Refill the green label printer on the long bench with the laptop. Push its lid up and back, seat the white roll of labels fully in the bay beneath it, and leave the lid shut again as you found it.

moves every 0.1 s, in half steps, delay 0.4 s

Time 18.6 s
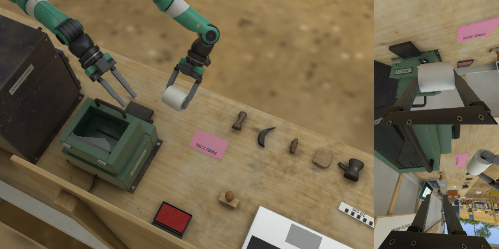C562 R448743397560557445568500574030e367699472 L477784419453563438580500440070e468701473

hold
hold
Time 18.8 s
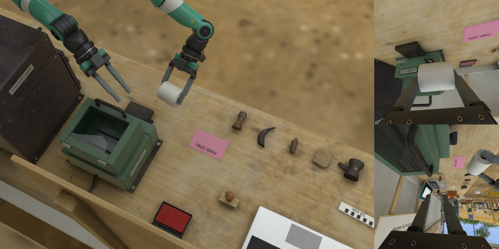C562 R444743401561557445567500574030e362699476 L473783424454563438580500440070e463701477

hold
R496502503496498505500 L498492499500494500500
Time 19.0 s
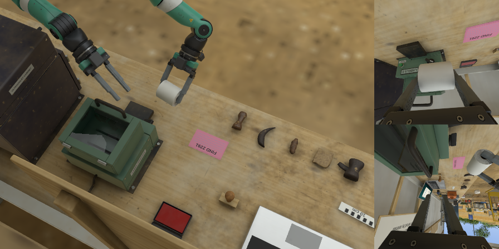C562 R443743402561557445567500574030e361699477 L472783425454563438580500440070e462701478

R490504506489498510500 L495482497499486502500
R482508514480496519500 L487466494497474501500
R476510517474494527500 L482454491496464503500
